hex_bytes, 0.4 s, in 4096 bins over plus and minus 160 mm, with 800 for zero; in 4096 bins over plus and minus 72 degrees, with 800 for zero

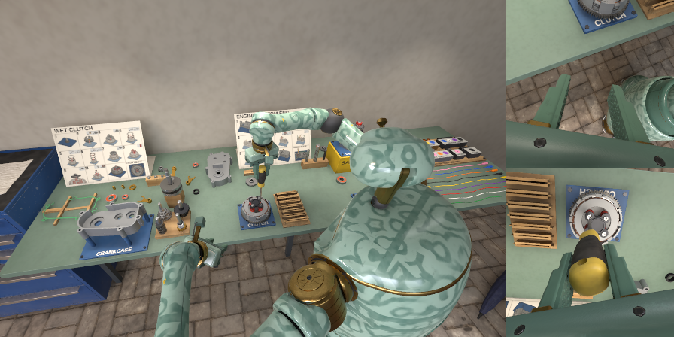R 28 592 634, 0 100 0, -89 0 -45, 32. L -121 691 399, 29 74 60, 90 0 -43, 42. Base. Camera 865, 0 67 75, 100 1 0

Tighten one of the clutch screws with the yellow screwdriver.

8028167D480C807248CBC8008008008008008009DA800800800
